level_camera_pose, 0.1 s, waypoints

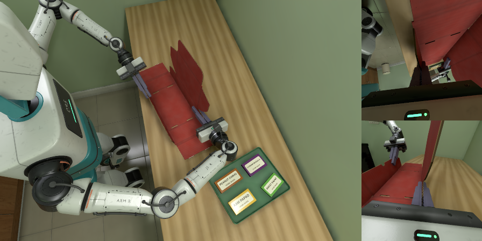R 41 782 419, -45 26 85, 89 6 46, 2. L -182 769 488, 48 54 -69, 87 -20 45, 3. Base. Camera 1685, -3 91 42, 100 3 0
R510696355455526585589506546002 L455692372548554431587480545003 B500500500

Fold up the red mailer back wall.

R510696355455526586589500546000 L454693372554552434584469544026
